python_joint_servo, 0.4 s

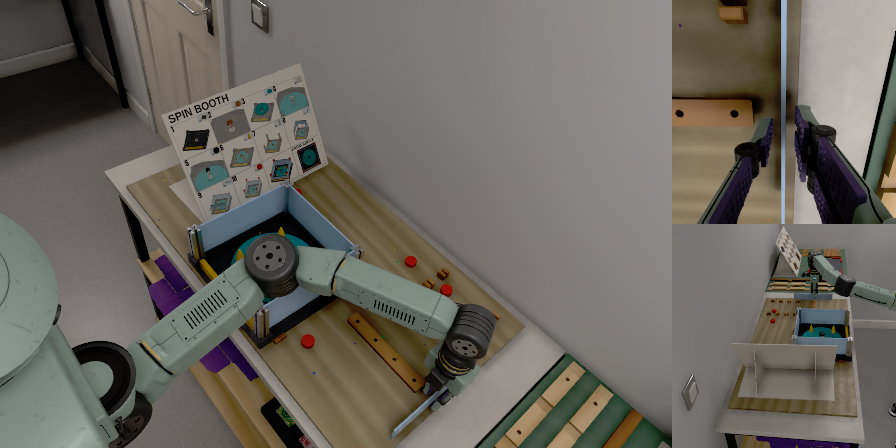R joints -8 108 92 75 73 93 -68, 741 -307 60, 0 0 -100, 1 -100 0, 21. Torso joints 610. Base. Camera 240 -448 1023, 49 47 -74, 76 -64 9
arm.servo_j([-0.135, 1.877, 1.599, 1.306, 1.271, 1.624, -1.182])
arm.gripper.move(0.021)
torso.move(0.610)
base.move(0.000, 0.000, 0.000)

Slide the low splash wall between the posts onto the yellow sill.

arm.servo_j([-0.139, 1.860, 1.611, 1.324, 1.283, 1.602, -1.190])
